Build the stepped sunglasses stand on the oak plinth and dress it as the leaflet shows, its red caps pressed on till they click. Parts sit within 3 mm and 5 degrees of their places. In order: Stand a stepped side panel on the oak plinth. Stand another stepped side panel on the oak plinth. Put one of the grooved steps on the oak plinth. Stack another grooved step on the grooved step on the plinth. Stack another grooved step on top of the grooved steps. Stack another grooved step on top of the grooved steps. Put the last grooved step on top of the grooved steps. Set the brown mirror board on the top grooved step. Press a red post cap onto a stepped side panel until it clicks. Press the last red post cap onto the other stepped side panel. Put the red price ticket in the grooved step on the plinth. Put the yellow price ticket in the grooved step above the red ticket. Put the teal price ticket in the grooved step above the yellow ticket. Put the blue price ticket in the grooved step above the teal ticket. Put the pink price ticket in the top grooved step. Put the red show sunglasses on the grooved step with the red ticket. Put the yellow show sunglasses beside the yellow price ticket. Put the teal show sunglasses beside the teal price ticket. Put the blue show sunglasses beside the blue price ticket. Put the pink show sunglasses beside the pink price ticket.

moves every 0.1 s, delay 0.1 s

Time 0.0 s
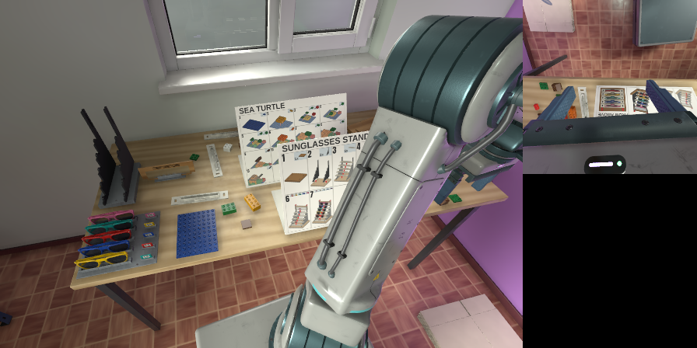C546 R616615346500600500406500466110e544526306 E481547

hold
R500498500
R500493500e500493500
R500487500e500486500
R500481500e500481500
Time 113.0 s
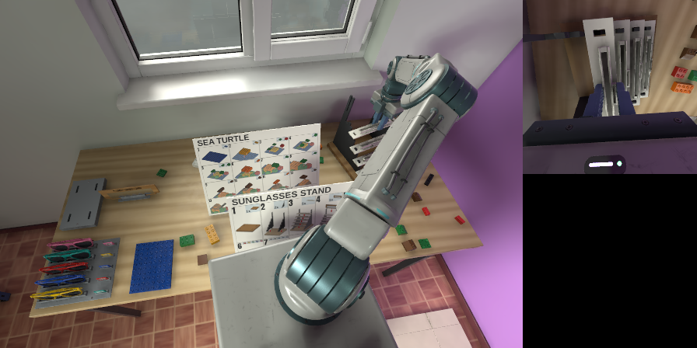C557 R610677420503600493542493410020e584581348 E486557

R500499500
hold
hold
R499502501499500499500
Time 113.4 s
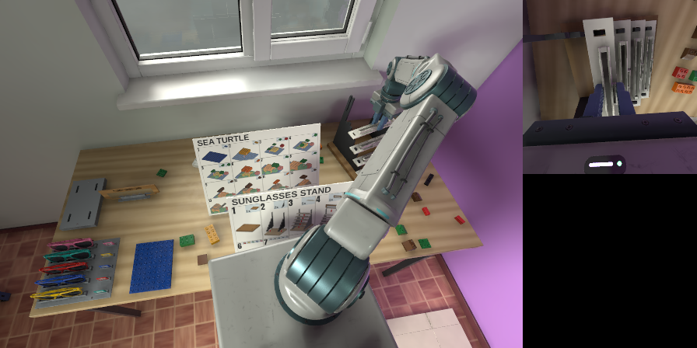C557 R610677420503600493542492410020e584581348 E486557

R499504502
R499504503
R500503501
R500503500
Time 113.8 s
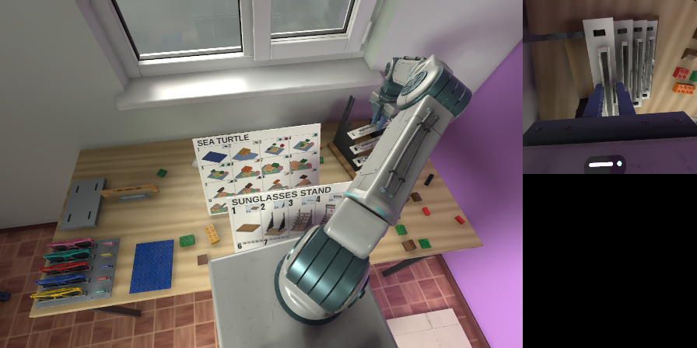C557 R610678421504600492542491410020e584583349 E486557

R500503500
R500503500
R499503500
hold
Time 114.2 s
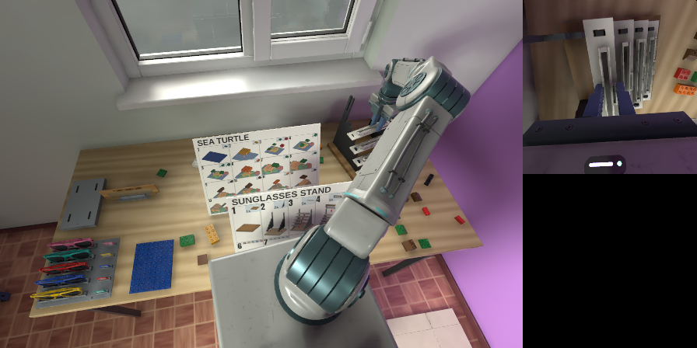C557 R609680421504600492542491410020e584583349 E486557

R500500500
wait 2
R500502500
R500504500
R500504500
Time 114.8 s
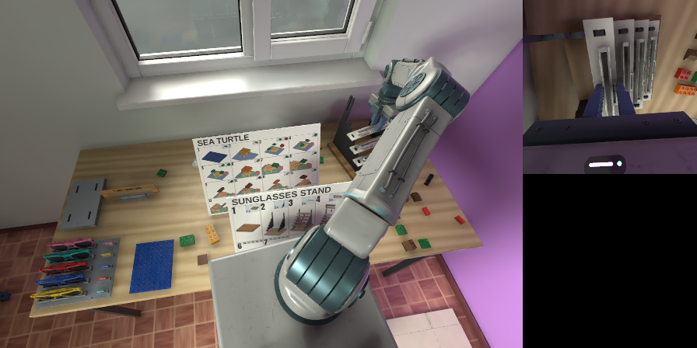C557 R610681421504600492542491410020e584584349 E486557

R500503500
hold
hold
R500502500500500499512
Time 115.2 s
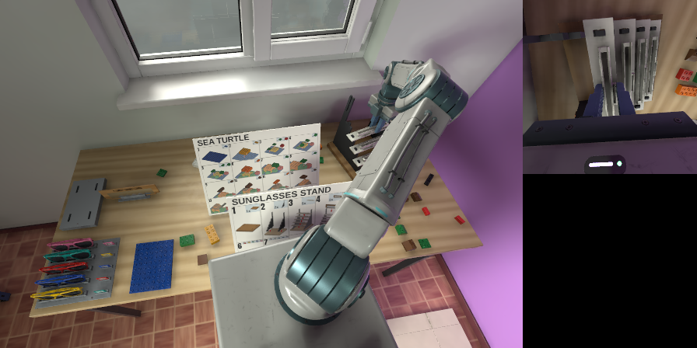C557 R610681421504600493542492410020e584585350 E486557

hold
R499502500
hold
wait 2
R498487499500501500500
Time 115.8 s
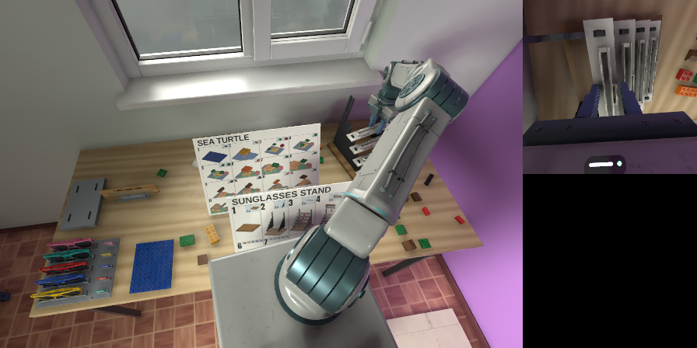C557 R610681421504600493542492410032e584584350 E486557

R494472497
R482464490502502501500
R468468482503504502500
R459474480503505502500
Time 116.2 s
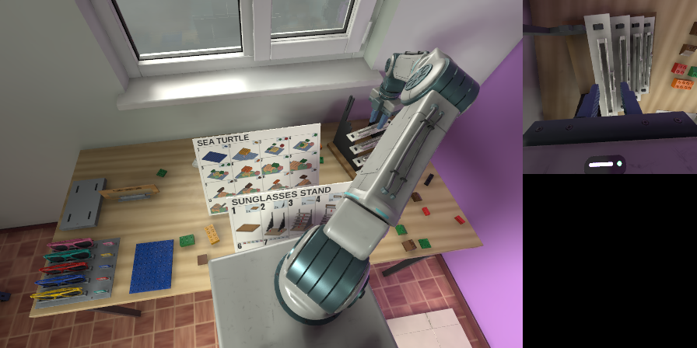C557 R602669417503600495539495408032e582569344 E486557

R454479482503504501500
R451483487503504501500
R449486494503505502500
R448492504502505502500
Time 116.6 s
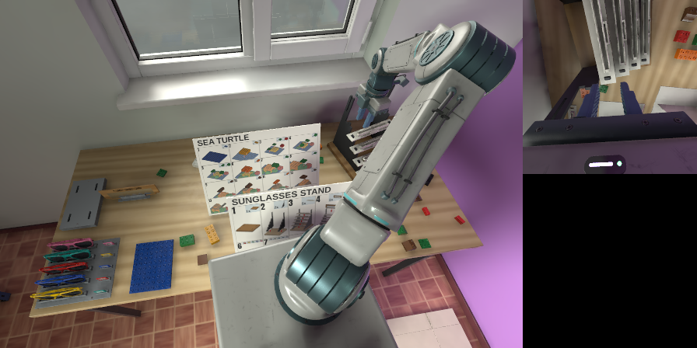C557 R584661411501600500534499406032e574553338 E486557

R448498512502504502500
R449506516503504501500
R451513518504504501500
R452519517503504501500
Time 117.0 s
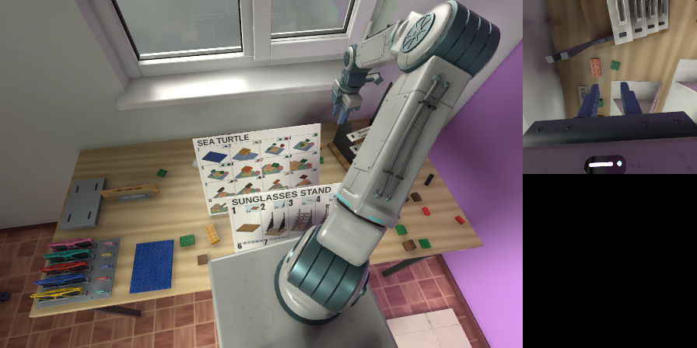C557 R562662416499600504527504404032e564553343 E486557

R453522515503505501503
R454525513504505501500
R454526512504504501500
R456529511503503501500
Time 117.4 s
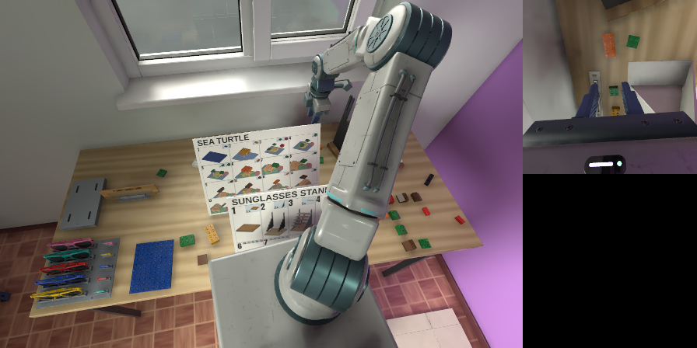C557 R542672422498600509520509402035e553558352 E486557

R457530510503503501500
R459533509
R461535508
R465539508
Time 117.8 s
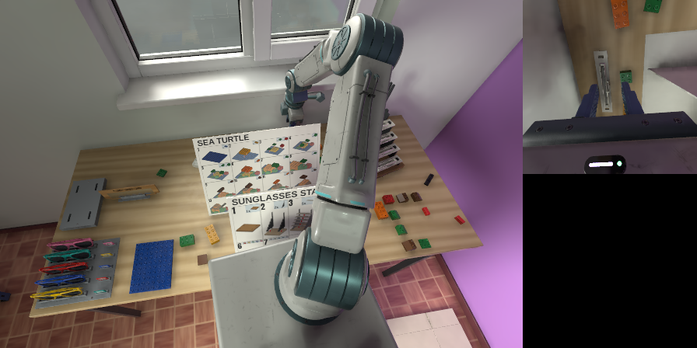C557 R521688427497599512517512402035e542567360 E486557

R471541508
R482538506
R492531504
R498518502
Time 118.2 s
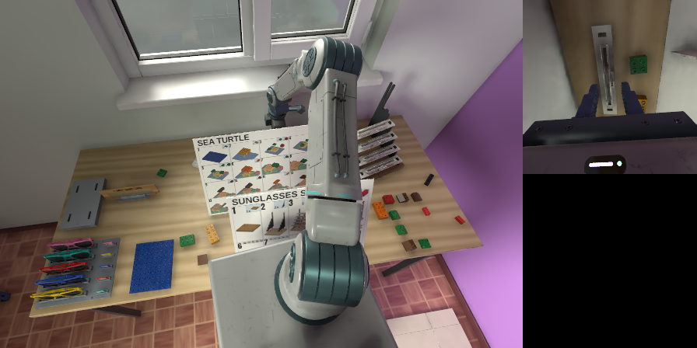C557 R513702429497599511517512402035e535580366 E486557

hold
hold
hold
R500511503
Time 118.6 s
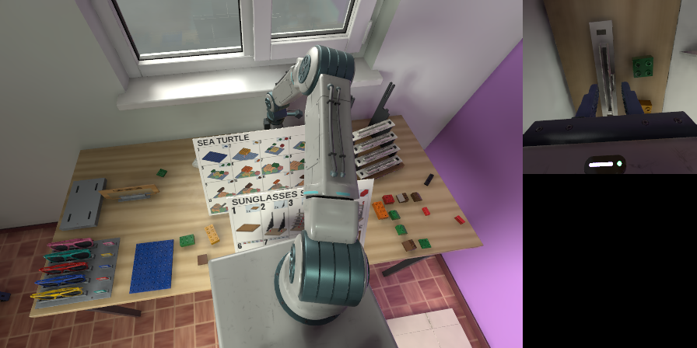C557 R512705430497599512517512402035e534582367 E486557

R500523505
R499526504
R500519503
R500510501
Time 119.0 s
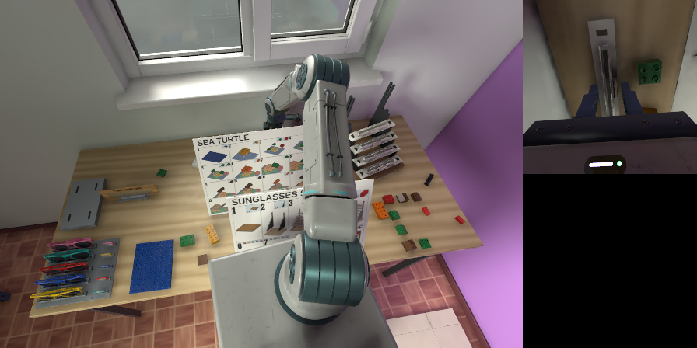C557 R512714431497599512517512402035e533590369 E486557

hold
hold
R500500500500500500465
R500500500
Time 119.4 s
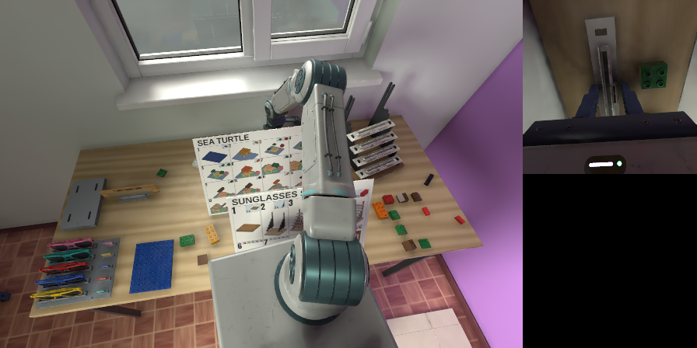C557 R512715431497599512517512402029e533591370 E486557

hold
hold
hold
hold
R500484500
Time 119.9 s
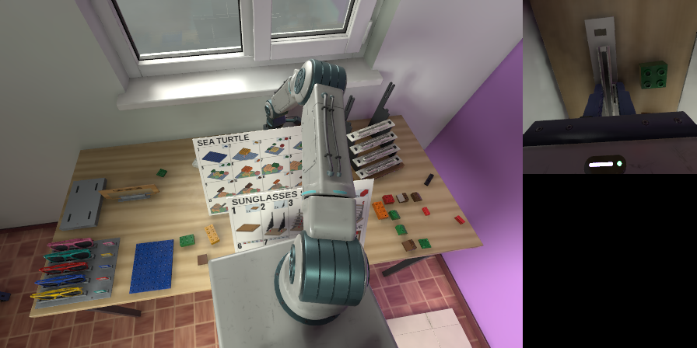C557 R512715431497599512517512402020e533591370 E486557

R501467499
R502454498
R504450495500499500500
R507447493500498500500
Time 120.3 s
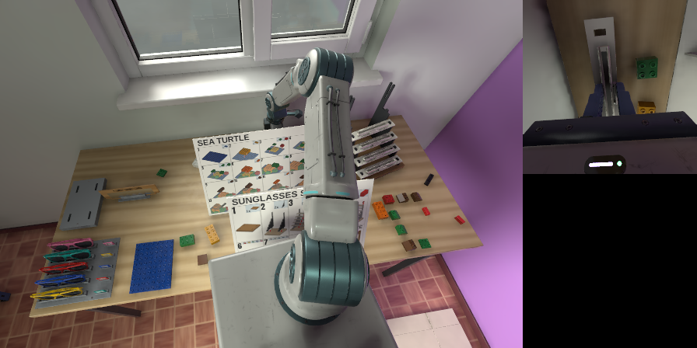C557 R513701431497599512517513402020e535577365 E486557

R511448489499497500500
R514449486499497500500
R517451485499497500500
R520453483500497500500
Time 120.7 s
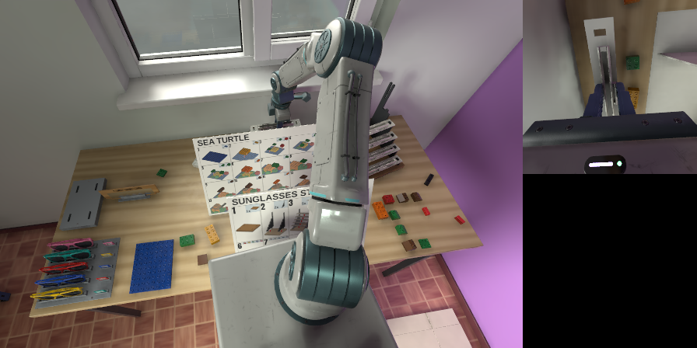C557 R518678426497599512521512403020e542559355 E486557

R523455481500497500500
R526457480499498500500
R528459480499498500500
R532462480500497500500
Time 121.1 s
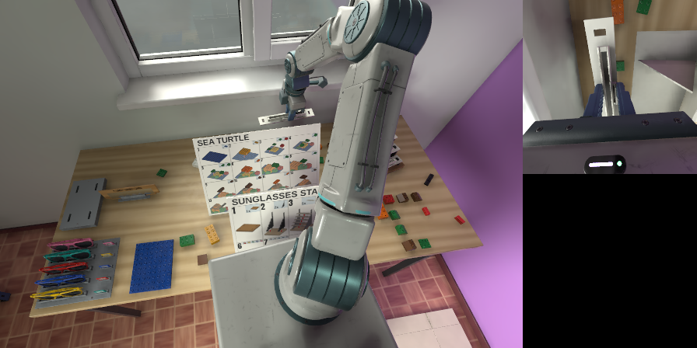C557 R528659418497599512525512404020e549545342 E486557

R536464481499497500500
R540468483499497500500
R543472486500497500500
R548479490500497500500
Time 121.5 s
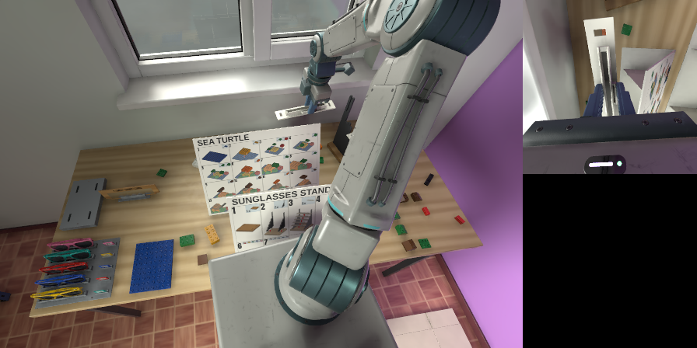C557 R547643410497599512530512405020e557536329 E486557

R551485495499497501500
R553494501499497501500
R553501506500498500500
R552509510500498499500
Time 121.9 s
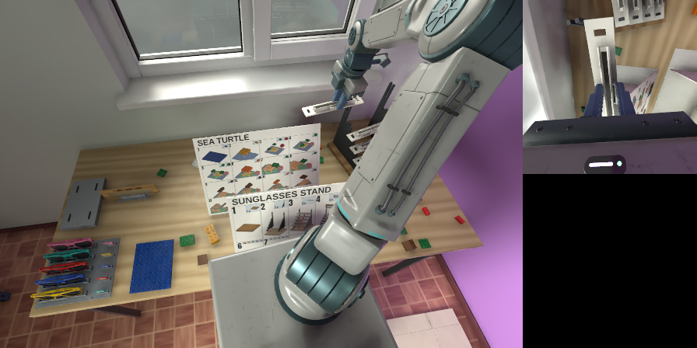C557 R566639409495599511534512407020e567539326 E486557

R550515514500497499500
R547520517500497500500
R545523519501498500500
R542527521501497500500
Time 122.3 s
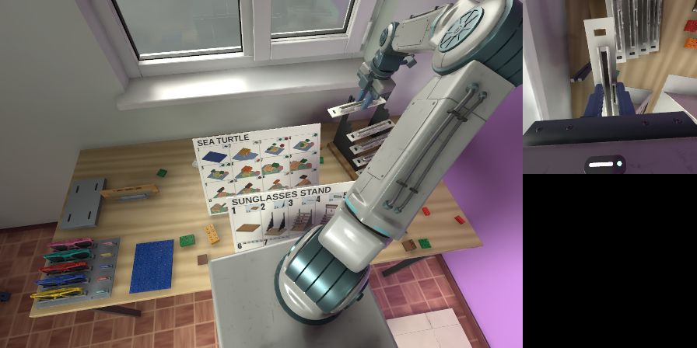C557 R587646415495599510537512408020e578551332 E486557

R539529522
R535532523500498499500
R529532522500497499500
R516530517
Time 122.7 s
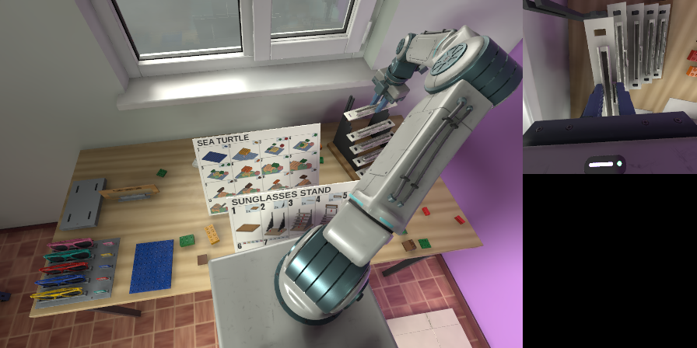C557 R605661426494599510541511410020e585570342 E486557

R504526511
R497515505
hold
hold
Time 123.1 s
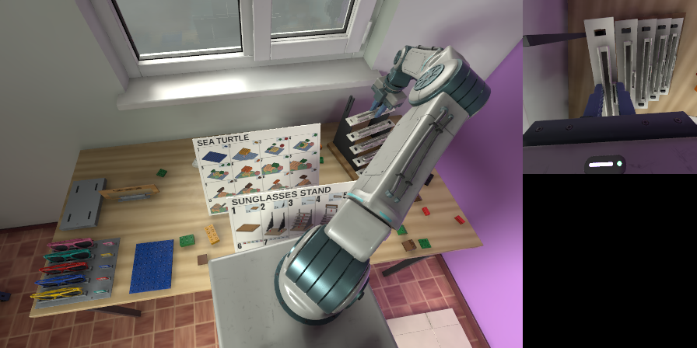C557 R606668429495599510542512410020e586576345 E486557

hold
R499502501
R499504503
R499505502
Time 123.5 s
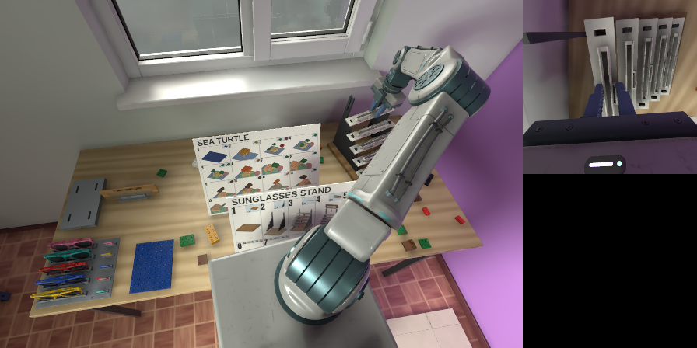C557 R606669430495599510542512410020e585577345 E486557

R500504501
R500502500
R500502500
R499503500501500501500
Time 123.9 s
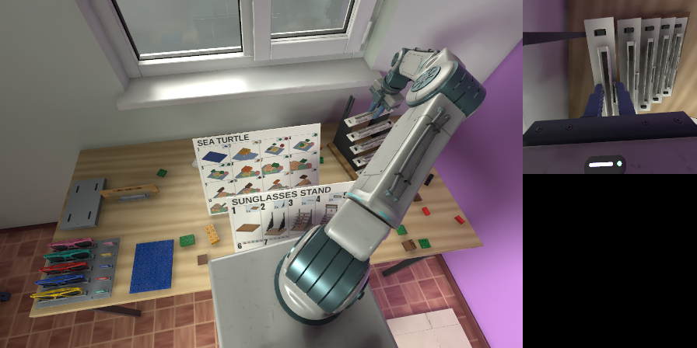C557 R606670430495599510542512410020e585578346 E486557

R499504500
hold
hold
hold
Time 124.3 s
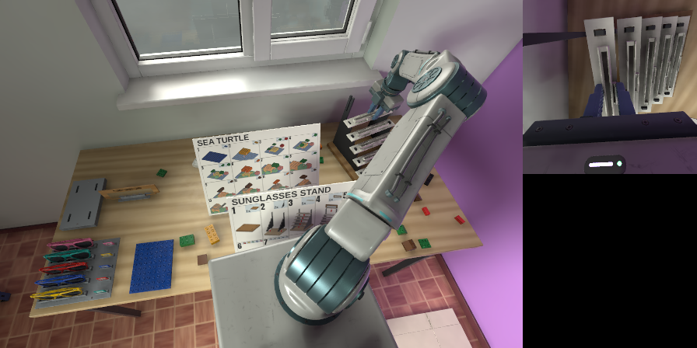C557 R606671430494599511541512410020e586578345 E486557

R500502501
R500504501
R500504500
R499504500
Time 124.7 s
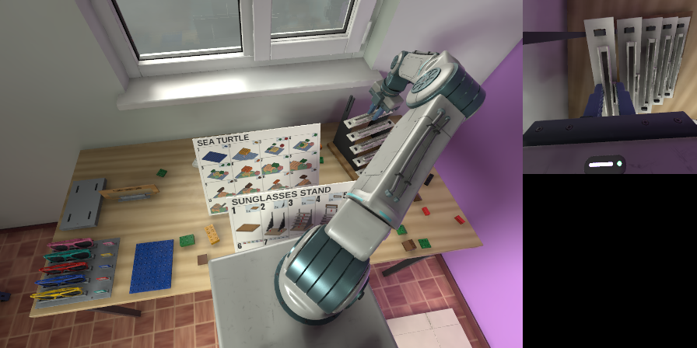C557 R606672430494599511542513410020e586579346 E486557

R499505500
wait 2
R500503500496500498500
R500502501493500497500
R500502501491500496500
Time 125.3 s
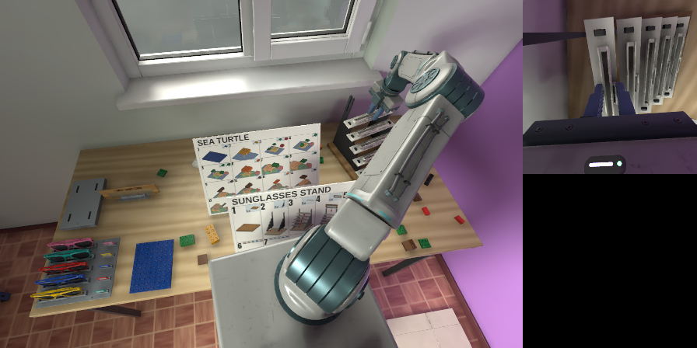C557 R606672430496600508542508410020e584580348 E486557

R499502500492500496500
hold
R499502500498500499500
hold
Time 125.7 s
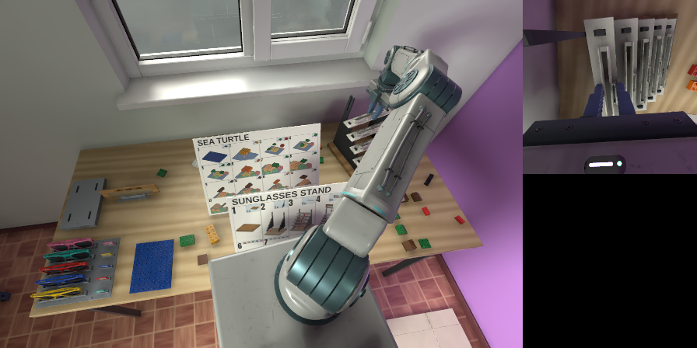C557 R606672430500600499542499409020e581583352 E486557

hold
R500503500500500500512
hold
hold
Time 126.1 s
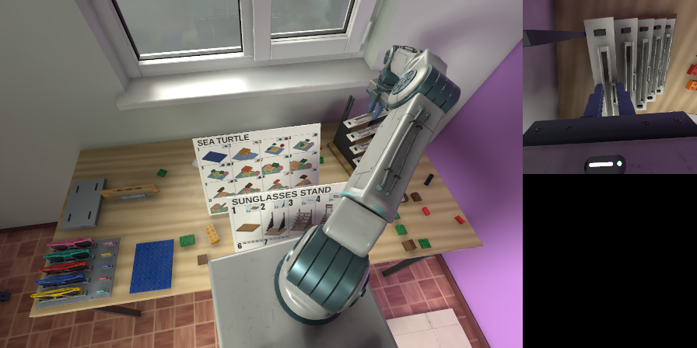C557 R606673430500600499542499409032e581584352 E486557

hold
hold
hold
R500494500
R500488500
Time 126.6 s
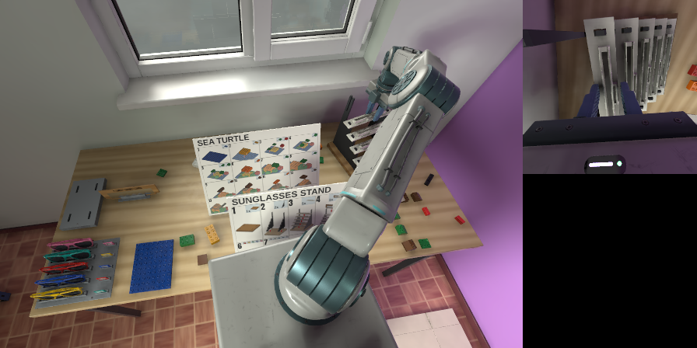C557 R606673430500600498542498409032e580583352 E486557

R499486499
R497488497
R492491492
R488493488
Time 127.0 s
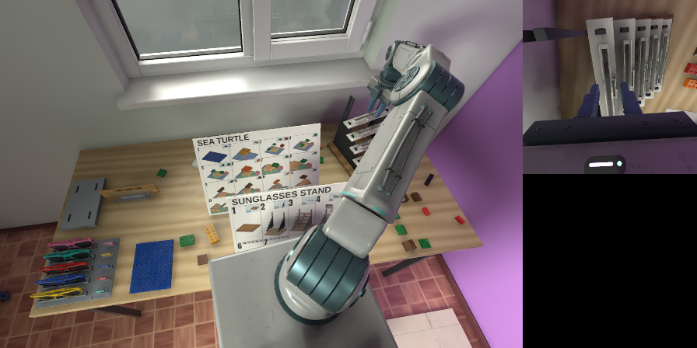C557 R604667428500600499542499409032e580578350 E486557

R486494486
R485494485
R481494481e500475486
R476492476
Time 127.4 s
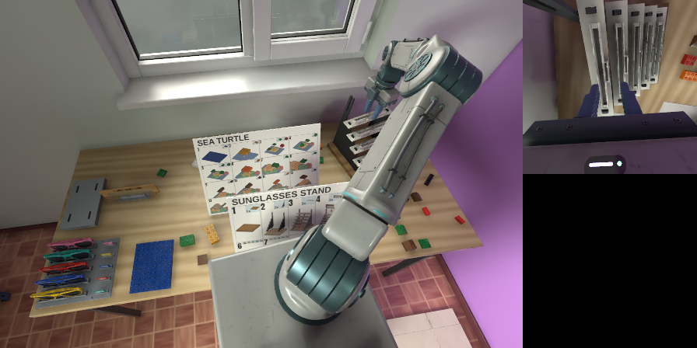C557 R598665423501600499542499409032e580567344 E486557

R469490469
R463488465
R460488463
R460489464
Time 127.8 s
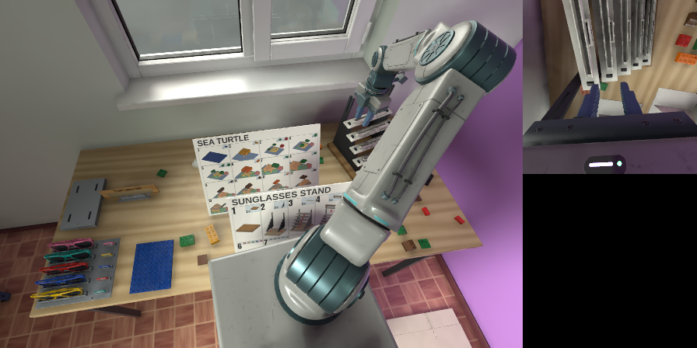C557 R585661409501600499542499409032e575551335 E486557

R460490464499501501500
R459490465499502501500
R458491465500502500500
R457492466500502500497
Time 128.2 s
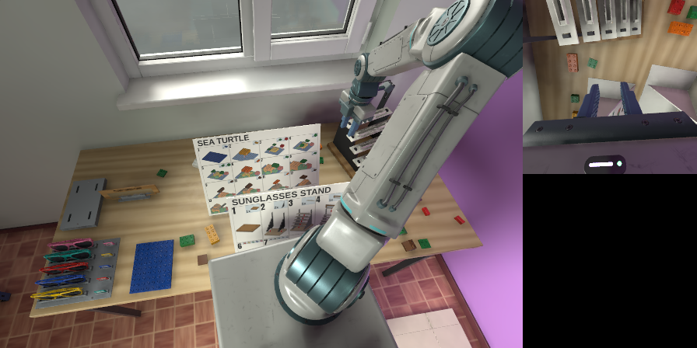C557 R567656394500600499540499408032e565538327 E486557

R456494467500502500500
R456495468499502501500
R455497469499502501500
R454498471500502500500
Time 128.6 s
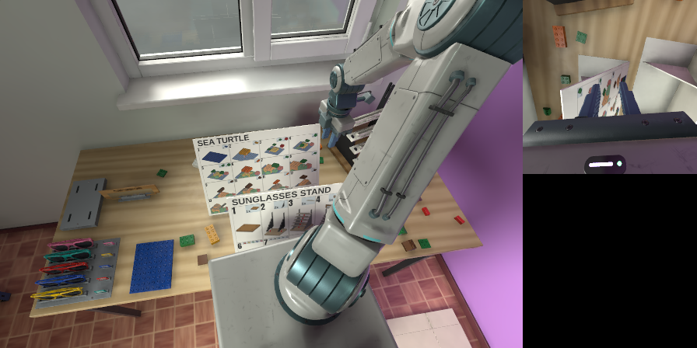C557 R548654379500600499538499407029e554530320 E486557

R452501473500502500500
R451503475500502500500
R450505478500502501500
R449506481500502501497
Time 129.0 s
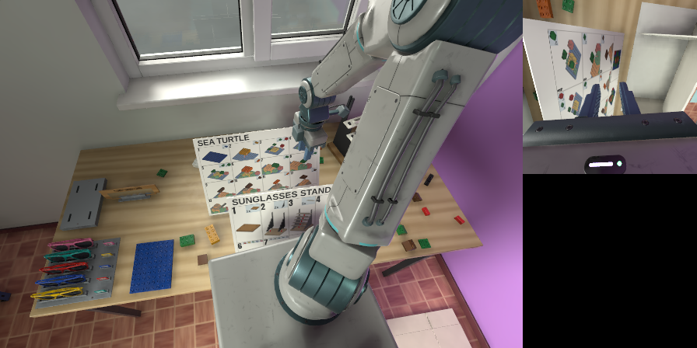C557 R527655367501600499535499406029e543526317 E486557

R449508484499502500500
R448509488500502500500
R446509491500502501500
R446509493500502501500
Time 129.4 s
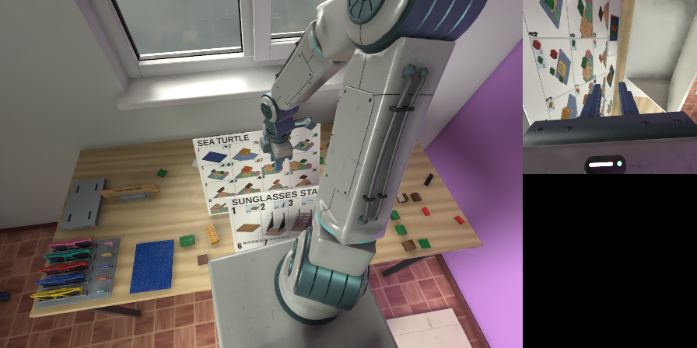C557 R505658361500600499532499405026e531527321 E486557

R447509495500502500500
R446509497500502500500
R445508499500502500500
R445507501500502501497
